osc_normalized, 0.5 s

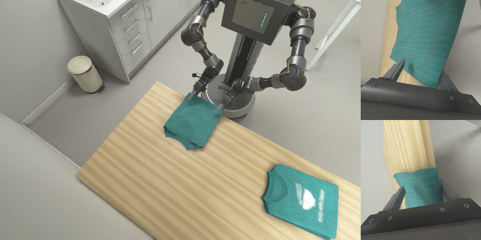R 608 -106 805, 79 -16 -58, -59 0 -81, 84. L 606 86 806, 79 -23 -57, -59 -1 -81, 80. Base. Camera 1270 249 1937, -38 -26 -89, -54 84 -1

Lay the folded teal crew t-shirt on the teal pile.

[-0.017, 0.000, 0.049, -0.001, -0.001, 0.001, -0.35, -0.014, 0.000, 0.045, 0.003, 0.004, 0.000, -0.31, 0.000, 0.000, 0.000]
